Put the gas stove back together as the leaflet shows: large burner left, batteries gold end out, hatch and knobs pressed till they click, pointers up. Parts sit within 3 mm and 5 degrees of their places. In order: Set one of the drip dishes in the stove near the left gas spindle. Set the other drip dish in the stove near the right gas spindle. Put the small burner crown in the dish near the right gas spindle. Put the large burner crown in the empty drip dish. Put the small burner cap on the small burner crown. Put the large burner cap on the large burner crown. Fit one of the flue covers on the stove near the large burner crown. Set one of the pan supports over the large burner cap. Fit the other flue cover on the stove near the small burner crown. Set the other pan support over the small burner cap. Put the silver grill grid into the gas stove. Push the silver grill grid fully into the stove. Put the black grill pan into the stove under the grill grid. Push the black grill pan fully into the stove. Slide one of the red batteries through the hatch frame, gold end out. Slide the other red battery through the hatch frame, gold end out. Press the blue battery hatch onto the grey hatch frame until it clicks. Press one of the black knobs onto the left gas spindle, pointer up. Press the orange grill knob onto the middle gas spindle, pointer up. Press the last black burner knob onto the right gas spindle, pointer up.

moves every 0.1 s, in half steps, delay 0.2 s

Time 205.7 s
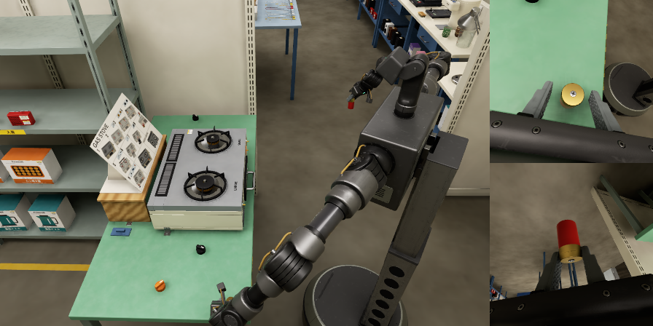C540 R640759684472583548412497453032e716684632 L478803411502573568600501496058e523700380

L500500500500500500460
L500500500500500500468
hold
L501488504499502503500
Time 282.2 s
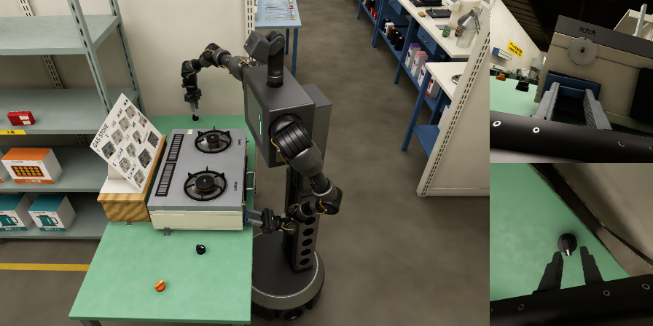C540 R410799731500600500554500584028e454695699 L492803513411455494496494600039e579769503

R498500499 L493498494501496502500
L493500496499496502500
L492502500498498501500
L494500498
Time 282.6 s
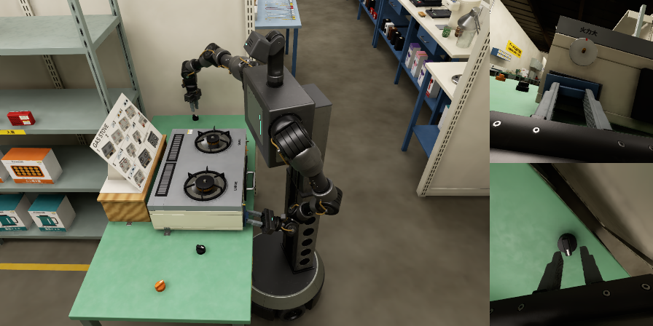C540 R410798731500600500554500584028e454694699 L492803512411455494497494600039e579769502

hold
R500500500 L492504498
L492504500502500499500
L492502500504500499500
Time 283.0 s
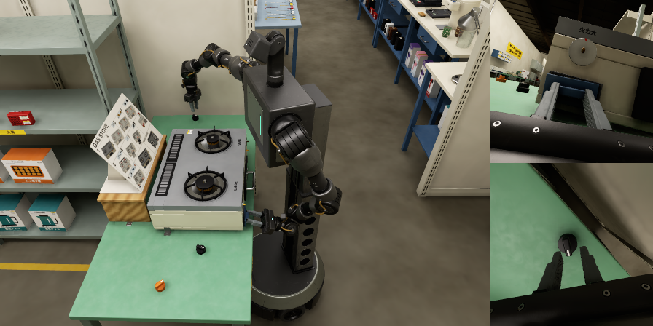C540 R410798731500600500554500584028e454695699 L492803512411454494496495600039e578769503

hold
L490498499502498501500
L492498498502498501500
L492498500
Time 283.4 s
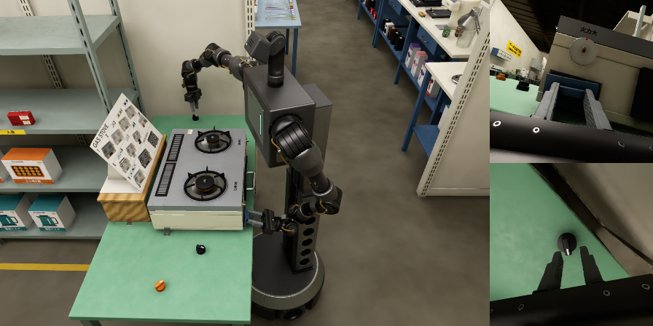C540 R411798731500600500554500584028e454695699 L493803512411455494497493600039e579769503

L492500500
L492500498
L491500495
L493502494
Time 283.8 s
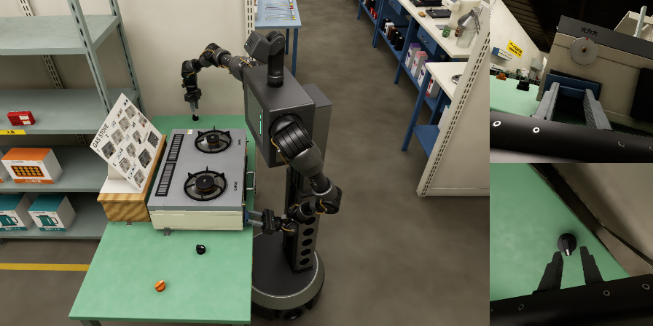C540 R411798731500600500554500584028e454695699 L493803512411455493496493600039e579769503

hold
L492502492
L493502490
hold
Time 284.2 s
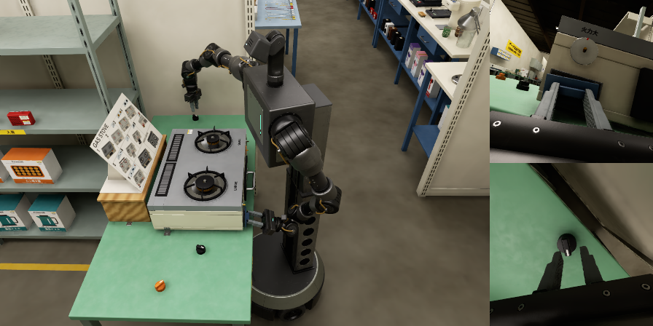C540 R411798731500600500554500584028e454695699 L493803512411455494497492600039e578769503

L492498492
hold
L493496496
hold
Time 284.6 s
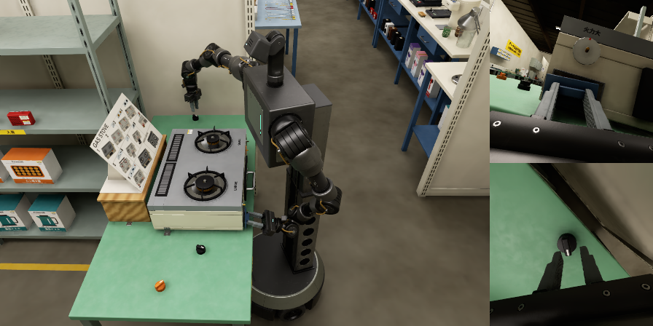C540 R411798731500600500554500584028e454695699 L493804510411455494497493600039e579769503

L493496496
L493494494
L493494496
L494500500
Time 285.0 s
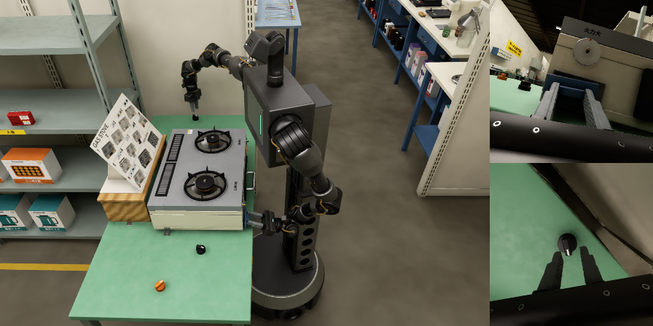C540 R410798731500600500554500584028e454695699 L493803510411455494497493600039e579769502

hold
L494502500500496500500
L492502498500494500500
L491500495500492500500
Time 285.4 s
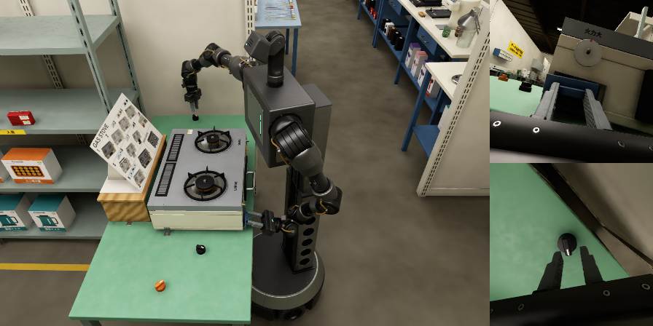C540 R410798731500600500554500584028e454695699 L493803510411454493496493600039e579769503

L491502495500492500500
L489500495501490502500
L487500494
L485498494499492502500
